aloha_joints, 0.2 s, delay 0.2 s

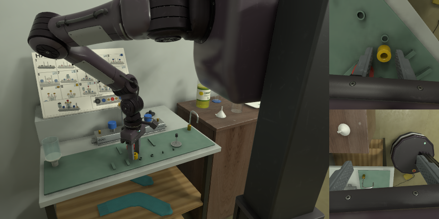R joints 152 58 -147 115 -78 26 -151, 420 -331 362, -1 0 -100, -96 -26 1, 110. L joints 75 59 -121 110 -50 -21 4, 337 266 30, 0 0 -100, -75 66 0, 38. Torso joints 841. Camera -404 382 531, 88 -28 -39, -31 -95 1
[1.309, 1.029, -2.105, 1.915, -0.875, -0.367, 0.074, 0.34, 2.656, 1.006, -2.564, 2.005, -1.366, 0.457, -2.634, 1.00, 0.841]

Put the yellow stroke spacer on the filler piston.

[1.309, 1.028, -2.105, 1.914, -0.874, -0.366, 0.073, 0.17, 2.656, 1.006, -2.564, 2.005, -1.366, 0.457, -2.634, 1.00, 0.841]
